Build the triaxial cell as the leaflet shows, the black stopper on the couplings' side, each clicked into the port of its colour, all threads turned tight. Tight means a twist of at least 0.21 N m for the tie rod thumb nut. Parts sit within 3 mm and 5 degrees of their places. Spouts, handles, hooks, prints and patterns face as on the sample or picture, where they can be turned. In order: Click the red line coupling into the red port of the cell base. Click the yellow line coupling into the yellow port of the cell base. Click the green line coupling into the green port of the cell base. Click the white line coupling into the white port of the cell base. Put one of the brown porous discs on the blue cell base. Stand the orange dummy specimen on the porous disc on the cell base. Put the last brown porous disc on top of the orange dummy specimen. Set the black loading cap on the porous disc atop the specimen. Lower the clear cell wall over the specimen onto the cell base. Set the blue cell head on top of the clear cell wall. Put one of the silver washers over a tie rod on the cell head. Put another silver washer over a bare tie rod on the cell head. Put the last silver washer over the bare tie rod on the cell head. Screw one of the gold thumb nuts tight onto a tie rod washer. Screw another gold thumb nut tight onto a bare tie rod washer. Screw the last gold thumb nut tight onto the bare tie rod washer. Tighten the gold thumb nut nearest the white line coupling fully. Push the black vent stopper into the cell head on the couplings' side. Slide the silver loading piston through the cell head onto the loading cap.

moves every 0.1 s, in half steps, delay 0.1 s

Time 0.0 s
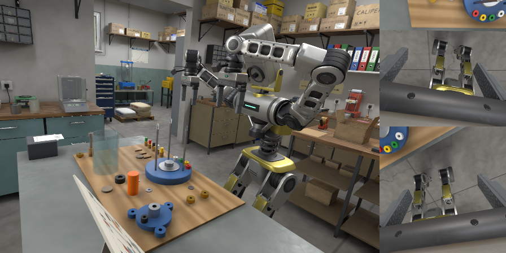C515 R497543519500600500456500590110e502501589 L534535445500600500456500590110e597492412

hold
R500496500 L500496500
R500482500e500484500 L500484500e500484500
R500466500e500466500 L500466500e500466500
R500454500e500456500 L500454500e500456500
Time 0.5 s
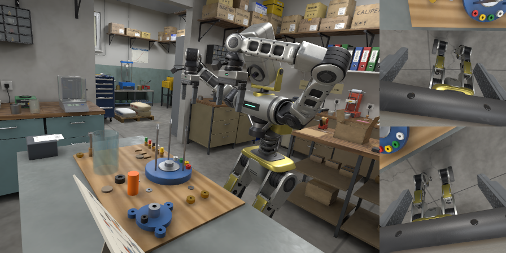C515 R497539519500600500456500590110e502497589 L534531445500600500456500590110e597488412

R500450500e502454499 L500448500e499456503
R500452500e502456499 L500452500e499458503
R500460500e500460500 L500460500e500460500
R500462500e498460501 L500462500e500460500
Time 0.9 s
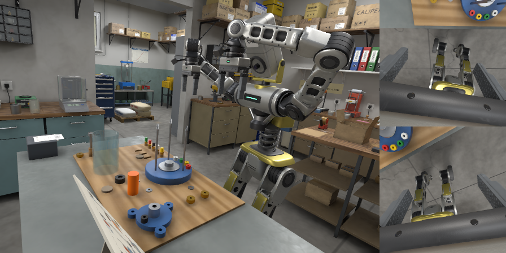C515 R497529519500600500456500590110e503488589 L534520445500600500456500590110e597479413

R500462500e500460500 L500462500e500460500
R500462500e500462500 L500462500e500460500
R500468500e498464501 L500468500e501462497
R500480500e497470502 L500480500e500470496
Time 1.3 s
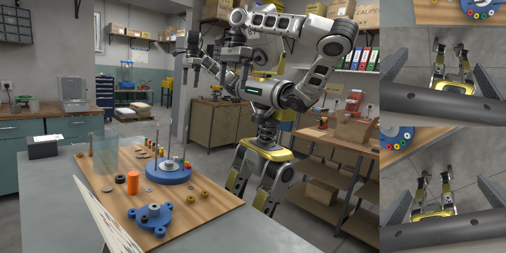C515 R497521519500600500456500590110e502480589 L534512445500600500456500590110e597471413

hold
hold
hold
hold
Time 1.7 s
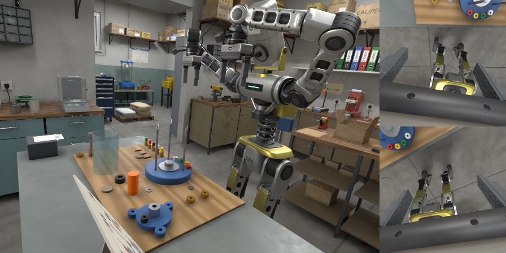C515 R497520519500600500456500590110e502478589 L534512445500600500456500590110e597469412

hold
L502504492500496500500
R500500500500500500460 L504510484500492500500
R497508502498500501460 L510520469500484500500
R490522506498498504460 L513530454500478500500
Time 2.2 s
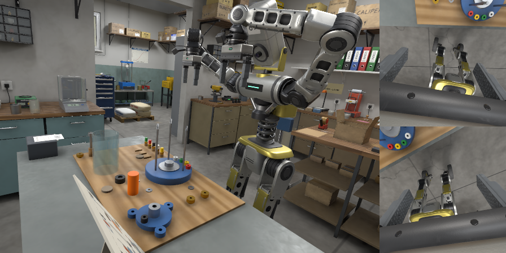C515 R497520519500600500456500590077e502478590 L535513443500600500452500588110e599471410

R480544514497496506460 L515538443500470500500
R470562520496494509474 L518542434500466500500e537528476
R462578526494494510500 L520544431500466500500e540530477
R459588528494492513500 L520544431500466500500e538534478
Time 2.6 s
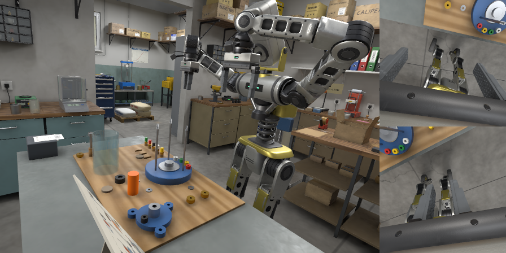C515 R492531522495600497453500588027e501486596 L538522430500600500434500575110e607477405

R457592529492492514500 L520546431500464500500e535534480
R457592529492492514500 L520546431499464498500
R457592529492492514500 L518544432497466499500
R457592529492492514500e511546540 L519544433498466501500e526548478
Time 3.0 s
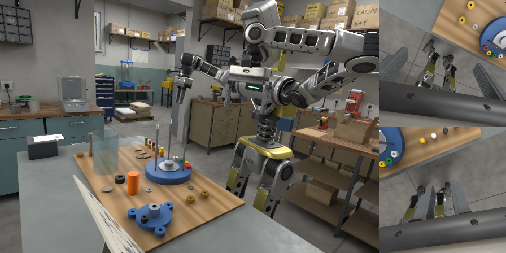C515 R483551528485598491448500585027e501497606 L543531415500600500416500555110e614485400

R455590530492492514500e513542539 L518540439500470500500e524546482
R456588528492494514500e514542536 L516534447500474500500
R462582526491494512500e513540527 L509522463500480500500
R467570523492494509500 L506514478500488500500
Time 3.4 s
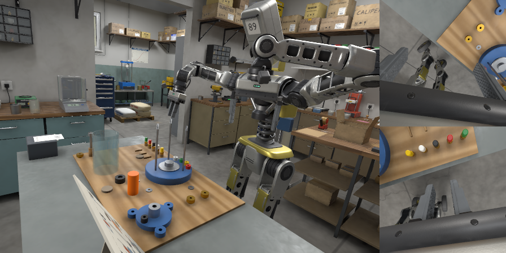C515 R473571534476596484443500583027e504506613 L546540403500600500407500536110e618492398

R477548516495496507500
R485528511499498505500 L501502497
R493512504
hold
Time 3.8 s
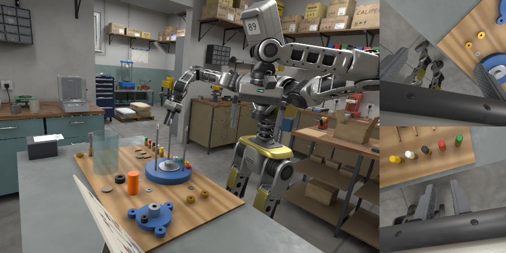C515 R469580538472594480441500581027e505509615 L547541401500600500405500532110e618493397

hold
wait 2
B501500499
B505500490
L500500500 B512500474
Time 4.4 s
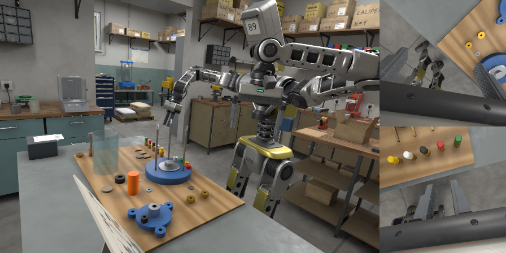C515 R469580538472594480441500581027e505509616 L546541401500600500406500533110e616493397

R498502501 B520499456
L494500501 B526499443
R499502503 B529498437
B529498438
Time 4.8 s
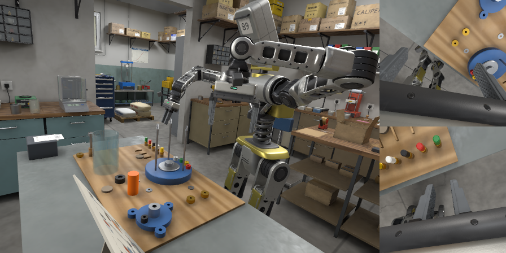C515 R464580552470594484453500588027e512510625 L521541406500600500411500546110e587493392

B525499445
B519499458
L503500498 B511500476
R502498499 B503500496
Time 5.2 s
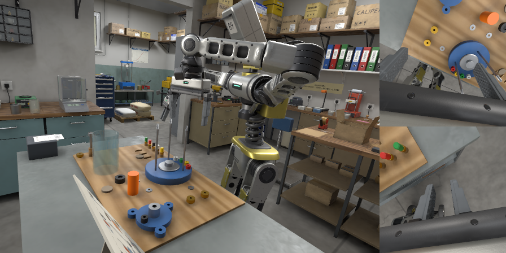C515 R460580569468594489467500594027e518510632 L495541415500600500419500558110e562493391

R501498497 L505500497 B499500516
B499500534
R498500497 B500500549
L499500498 B500500559
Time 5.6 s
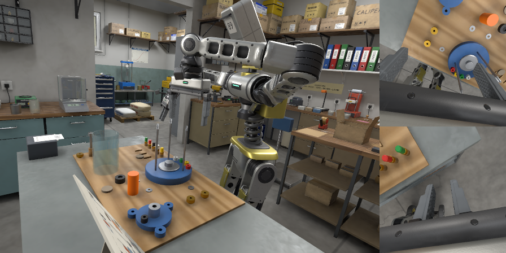C515 R457580561468594487461500592027e508509626 L502541410500600500415500553110e574493390

L502500499 B500500565
R502500499 B500500565
L502500499 B501500559
B501500547
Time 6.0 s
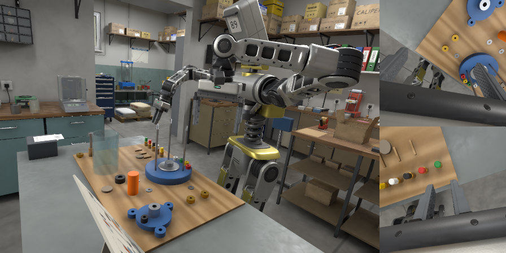C515 R451580536472594481444500583027e488509610 L524541397500600500407500536110e598493391

L498500501 B500500531
R499500503 B500500514
R500498504 L497498502
hold
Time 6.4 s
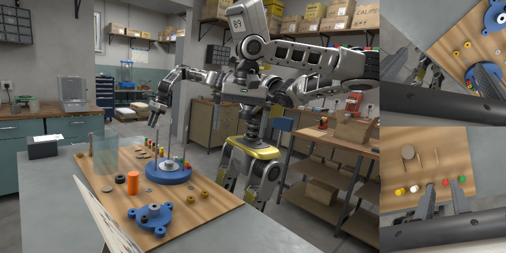C515 R450580526473594479438499578027e483509605 L534541393500600500404499529110e605493392

hold
hold
R500506500
R500518500
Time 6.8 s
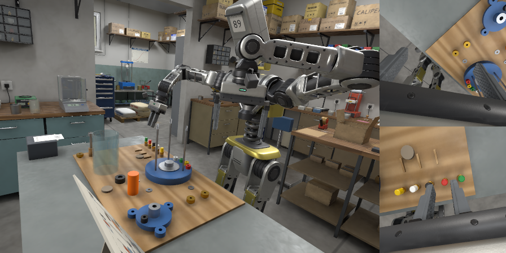C515 R450580527473594479438500578027e483510605 L533541393500600500404500529110e605493392

R499534498
R501546497
R501550497
R502550499
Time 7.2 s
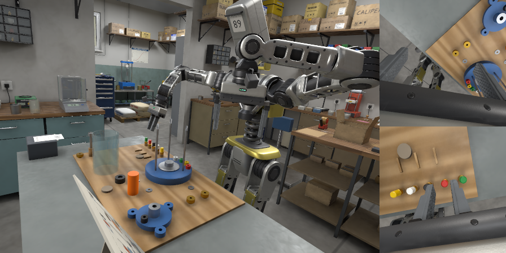C515 R450588526473594479438500578027e481512603 L533541393500600500404500529110e605493392

R500538500
R500522500
R500510500
hold
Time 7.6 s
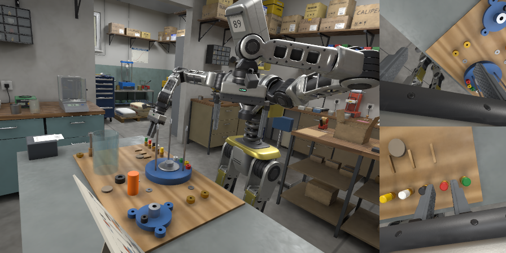C515 R450595526473594479438500578027e480514602 L533541393500600500404500529110e605493392

hold
hold
R500506500
R500516500500498500500
R500530500
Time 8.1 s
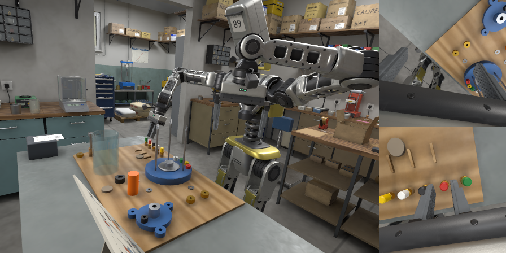C515 R450596526473594479438500578027e480515601 L533541393500600500404500529110e605493392

R500536500
R500530500
R500518500
R500508500
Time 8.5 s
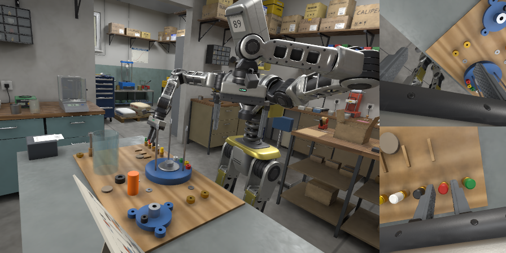C515 R450603526473594479437500578027e479517599 L533541393500600500404500529110e605493392

hold
hold
R498500501499500498474
hold
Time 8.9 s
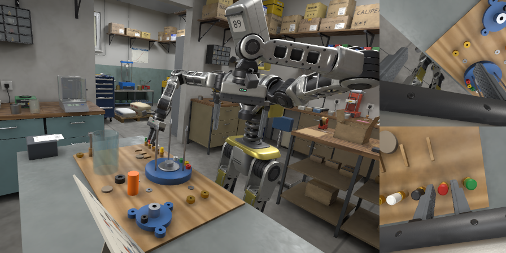C515 R450603526473594479437500578026e479517599 L533541393500600500404500529110e605493392

hold
hold
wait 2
R502490499
R502476499
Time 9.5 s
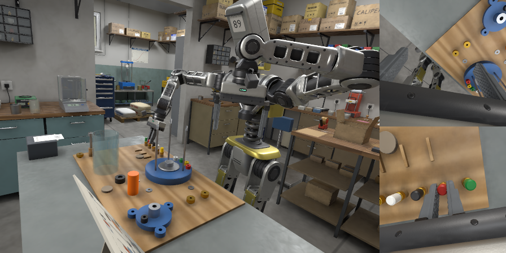C515 R450603526474594479437500578014e479517600 L533541393500600500404500529110e605493392

R501458497e505480509 Le500500500
R503442494e507478508
R515440482e503478505
R526446469e495482491
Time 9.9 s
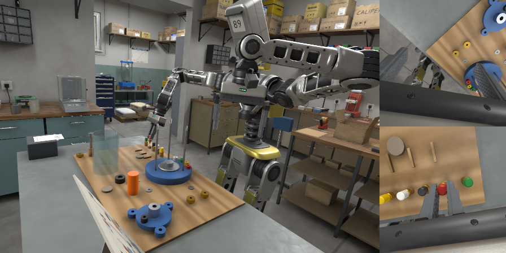C515 R451593525474594478437500578014e480513601 L533541393500600500404500529110e605493392

R539466452e481482467
R551486436e470490444
R559500427e464496426
R565508421e464500413
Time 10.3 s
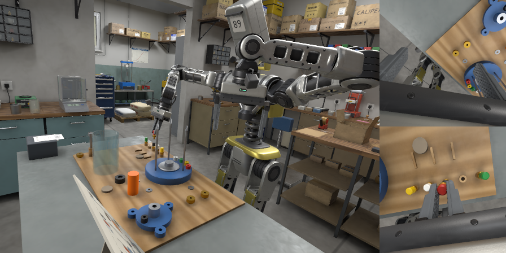C515 R460587514474594479437500578014e474510591 L533541393500600500404500529110e605493392

R564508419498500501500e467502411
R564506422e474504407
R565500421
R567496420
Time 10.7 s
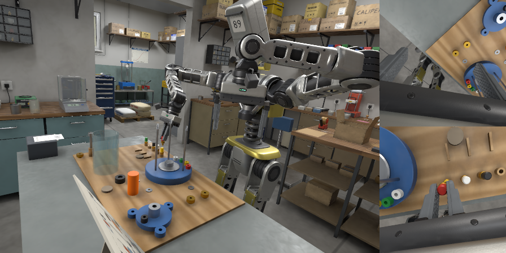C515 R474589497473594479437500578014e468511570 L533541393500600500404500529110e605493392

R566494418
R566494418
R566494418
R564494419
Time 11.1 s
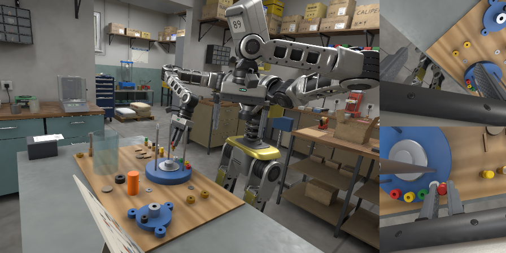C515 R488587479473594479437500578014e469512547 L533541393500600500404500529110e605493392

R561496426
R556498433
R542508448
R527518466
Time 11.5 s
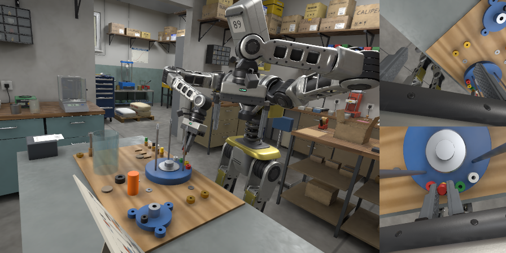C515 R500587463473594478437500578014e474515529 L533541393500600500404500529110e605493392

R512524484
R504522495
R502514499
hold
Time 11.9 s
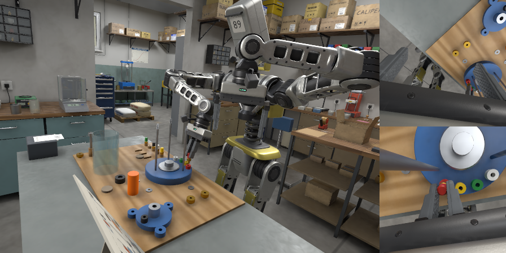C515 R503591460473594478437500578014e476517526 L533541393500600500404500529110e605493392

hold
hold
R498504501
R498508501
R498514501
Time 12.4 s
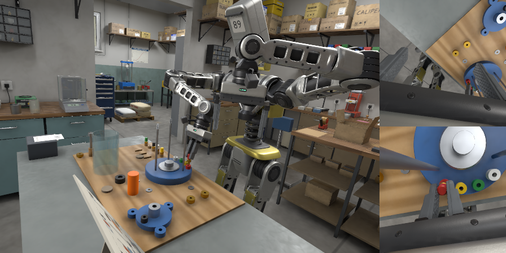C515 R503592460473594478437500578014e476518526 L533541393500600500404500529110e605493392

R500516500
R500516500
R501520502
R501524502
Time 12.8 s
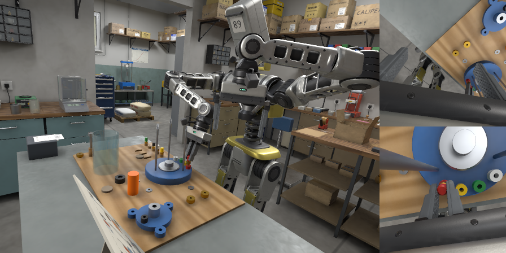C515 R503594460473594478437500578014e476519526 L533540393500600500404500529110e605493392

R500524500
R500528500
R500532500502500496500
R500536500
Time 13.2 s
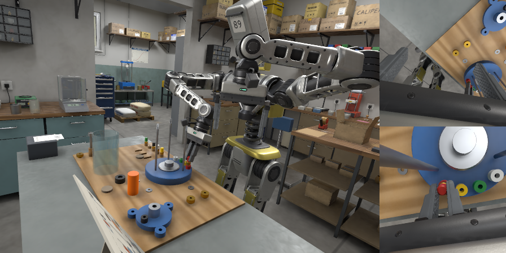C515 R503595460472593477437500578014e476519525 L533540393500600500404500529110e605493392

R501540502
hold
R501534502
R501520502
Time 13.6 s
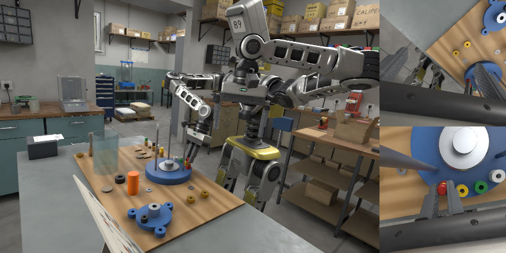C515 R503596460472593477437500578015e476520525 L533541393500600500404500529110e605493392

R501510502
R501500502
R501494502
R501492502
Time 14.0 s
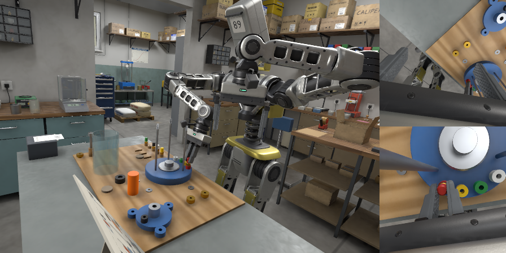C515 R503596460473594478437500578014e476520526 L533541392500600500404500529110e605493392

hold
hold
hold
R501500502500500500500
hold
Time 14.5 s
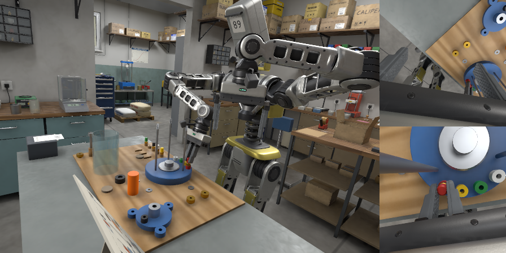C515 R503596460473594478437500578014e476520526 L533541393500600500404500529110e605493392

hold
hold
R500500500
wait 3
R500500500500500500510
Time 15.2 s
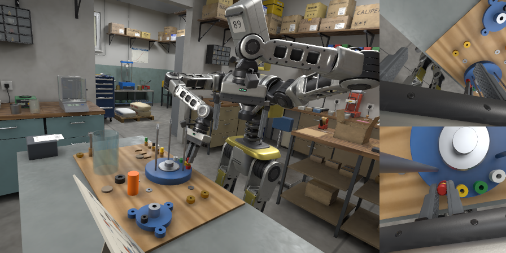C515 R503596460473594478437500578014e476520526 L533541393500600500404500529110e605493392

R500500500500500500507
hold
R500490500
R501476502
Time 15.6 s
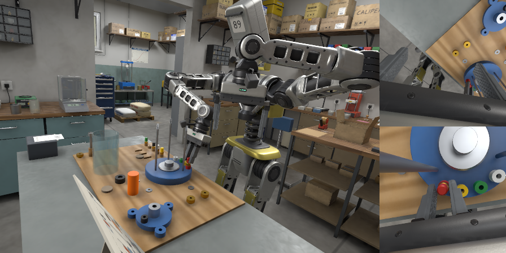C515 R503595460473594478437500578021e476520526 L533541393500600500404500529110e605493392

R499460503
R497450506502500499505
R491460512
R482482522
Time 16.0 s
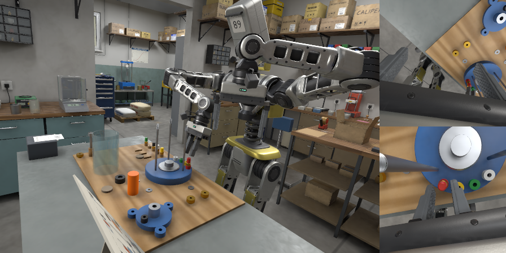C515 R502586461474594478437500578026e475514528 L533541393500600500404500529110e605493392

R466500538
R453510555
R443512570
R437510580
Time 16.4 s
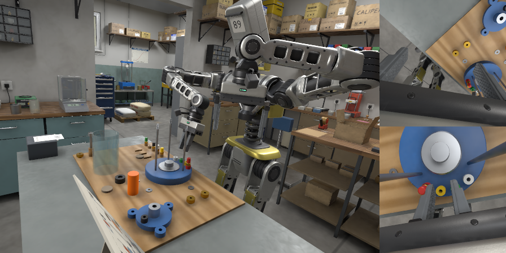C515 R493587472474594478437500578026e470513542 L533541393500600500404500529110e605493392

R434508582
R432506583
R434506582
R436506578
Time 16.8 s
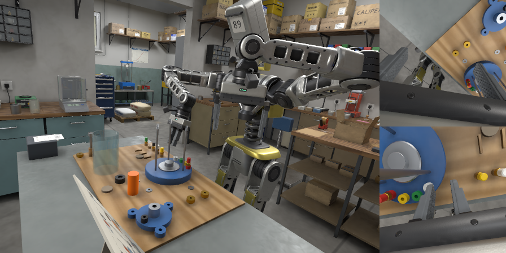C515 R478589490474594478437501578026e468513565 L533541393500600500404500529110e605493392

R447510565
R461518548501502502500e509500552
R476526527
R490526510
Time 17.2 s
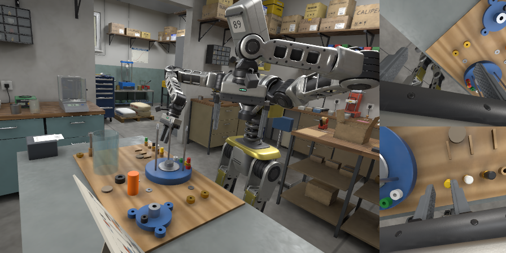C515 R470592501473594479437500578026e470513578 L533541393500600500404500529110e605493392

R498520504500500500500
R500510500
hold
hold
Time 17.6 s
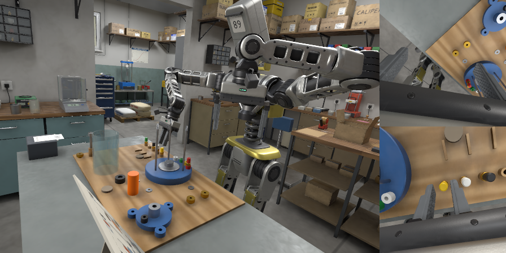C515 R469595502473594479437500578026e470515578 L533541393500600500404500529110e605493392

hold
R500508500
R500518500
R500530500
R500536500
